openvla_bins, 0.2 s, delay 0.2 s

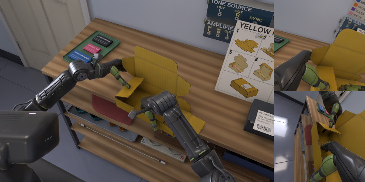R 49 107 1092, 9 68 73, -37 -66 66, 96, tips 14 -13 123, 21 105 125, 5 108 125, -13 107 122, -28 104 102. L -24 -59 1145, 81 52 27, -25 73 -64, 96, tips 16 6 124, 21 -106 124, 4 -107 125, -12 -107 122, -28 -104 102. Base. Camera 1704, -6 -64 -76

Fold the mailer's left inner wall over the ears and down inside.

129 128 128 129 124 123 255 128 128 128 128 128 128 128 127 129 128 128 128 128 128 128 127 130 128 128 128 128 255 128 128 128 129 128 128 128 128 128 128 128 128 128 128 128 128 128 128
